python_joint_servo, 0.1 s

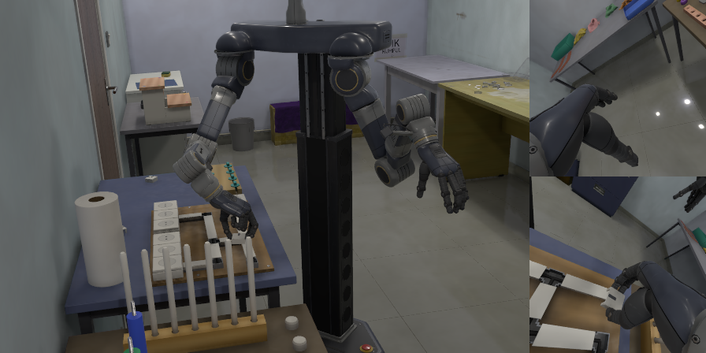R joints -3 45 -39 58 63 -93 -84, 446 55 89, -1 0 -100, -53 85 0, 32, tips 15 23 124, 23 69 125, 6 70 126, -10 41 59, -21 41 53. L joints 105 27 -49 120 16 -99 16, 268 538 215, 0 0 -100, -50 -87 0, 96, tips 15 12 123, 21 -106 124, 4 -106 125, -13 -107 122, -28 -104 102. Torso joints 653. Base. Camera 1607 1015 772, -76 -56 -33, -58 81 -6
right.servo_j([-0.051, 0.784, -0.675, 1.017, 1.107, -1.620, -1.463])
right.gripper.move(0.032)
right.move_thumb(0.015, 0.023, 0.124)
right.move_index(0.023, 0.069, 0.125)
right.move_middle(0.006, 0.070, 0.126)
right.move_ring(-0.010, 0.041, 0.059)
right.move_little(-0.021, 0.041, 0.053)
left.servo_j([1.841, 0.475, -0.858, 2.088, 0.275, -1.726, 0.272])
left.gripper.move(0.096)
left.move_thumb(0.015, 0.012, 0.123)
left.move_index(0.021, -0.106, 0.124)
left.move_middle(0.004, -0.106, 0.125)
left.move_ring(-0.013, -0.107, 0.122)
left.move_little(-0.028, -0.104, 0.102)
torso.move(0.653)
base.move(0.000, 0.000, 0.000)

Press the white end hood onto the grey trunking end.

right.servo_j([-0.220, 0.921, -0.676, 0.729, 1.170, -1.593, -1.668])
right.gripper.move(0.017)
right.move_thumb(0.016, 0.030, 0.123)
right.move_index(0.023, 0.065, 0.125)
right.move_middle(0.006, 0.066, 0.124)
right.move_ring(-0.010, 0.041, 0.060)
left.servo_j([1.842, 0.475, -0.857, 2.089, 0.277, -1.727, 0.271])
